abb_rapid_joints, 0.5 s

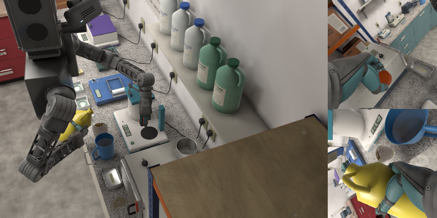R joints -37 18 -47 106 46 -31 68, 53 134 194, -28 96 -1, 45 13 -88, 96, tips 4 -8 121, 22 118 116, 4 119 118, -11 120 114. L joints 47 17 -62 99 -110 75 147, 411 -90 376, 0 0 -100, 16 99 0, 37, tips 13 -20 124, 24 -72 125, 5 -72 125, -11 -43 56. Torso joints 709. Base. Camera 210 -1379 1813, 16 68 -72, 98 -21 2
T_ROB_R: MoveAbsJ [-36.7,18.5,-46.7,105.6,46.3,-31.3,68.4], vmax, fine, tool0;
T_ROB_R: g_MoveTo 96.0;
T_ROB_R: Set_thumb [3.9,-8.4,121.4];
T_ROB_R: Set_index [21.7,118.3,116.0];
T_ROB_R: Set_middle [4.2,118.7,118.4];
T_ROB_R: Set_ring [-10.9,120.4,114.0];
T_ROB_L: MoveAbsJ [46.8,16.5,-61.7,99.0,-110.2,74.9,146.8], vmax, fine, tool0;
T_ROB_L: g_MoveTo 36.9;
T_ROB_L: Set_thumb [13.1,-20.2,123.9];
T_ROB_L: Set_index [24.0,-72.2,125.1];
T_ROB_L: Set_middle [5.0,-72.0,125.3];
T_ROB_L: Set_ring [-10.7,-42.7,55.8];
Set_torso [709.0];
Set_base [0.0,0.0,0.0];

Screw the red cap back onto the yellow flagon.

T_ROB_R: MoveAbsJ [-37.1,18.1,-46.3,106.1,45.4,-32.5,69.7], vmax, fine, tool0;
T_ROB_R: Set_thumb [15.2,40.0,120.4];
T_ROB_R: Set_index [19.9,87.2,123.7];
T_ROB_R: Set_middle [4.3,96.1,123.0];
T_ROB_R: Set_ring [-12.5,108.9,118.7];
T_ROB_L: g_MoveTo 21.9;
T_ROB_L: Set_thumb [20.6,-71.1,100.0];
T_ROB_L: Set_index [20.1,-42.5,114.0];
T_ROB_L: Set_middle [5.4,-46.1,113.8];
T_ROB_L: Set_ring [-10.2,-42.5,56.1];
Set_base [0.0,0.1,0.0];
